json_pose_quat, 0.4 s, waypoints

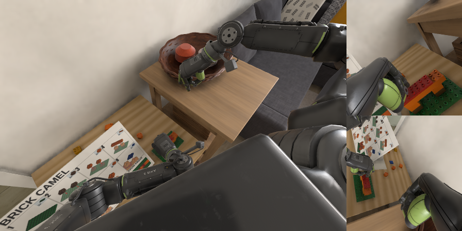R 398 -253 1020, 0 -1 -100, 38 92 -1, 0, tips 21 44 80, 17 46 124, 6 44 74, -10 41 66, -23 38 59. L 317 -95 802, 32 1 -95, -92 -22 -32, 0, tips 21 -44 81, 17 -48 125, 6 -44 75, -10 -40 66, -22 -38 60. Base. Head -26 58. Camera 84 -33 1424, 48 -23 -85, -44 -90 0
{"right": {"position": [0.398, -0.253, 1.020], "rotation": [0.001, -0.195, -0.981, 0.004], "gripper": 0.000, "thumb": [0.021, 0.044, 0.080], "index": [0.017, 0.046, 0.124], "middle": [0.006, 0.044, 0.074], "ring": [-0.010, 0.041, 0.066], "little": [-0.023, 0.038, 0.059]}, "left": {"position": [0.317, -0.095, 0.802], "rotation": [0.108, -0.770, 0.617, -0.124], "gripper": 0.000, "thumb": [0.021, -0.044, 0.081], "index": [0.017, -0.048, 0.125], "middle": [0.006, -0.044, 0.075], "ring": [-0.010, -0.040, 0.066], "little": [-0.022, -0.038, 0.060]}, "base": [0.000, 0.000, 0.000], "head": [-0.452, 1.009]}

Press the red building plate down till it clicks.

{"right": {"position": [0.399, -0.254, 1.020], "index": [0.018, 0.048, 0.124], "middle": [0.006, 0.043, 0.075]}, "left": {"position": [0.317, -0.084, 0.788], "rotation": [0.109, -0.769, 0.617, -0.126], "thumb": [0.021, -0.044, 0.080], "middle": [0.006, -0.044, 0.074]}, "base": [0.000, 0.000, 0.001]}
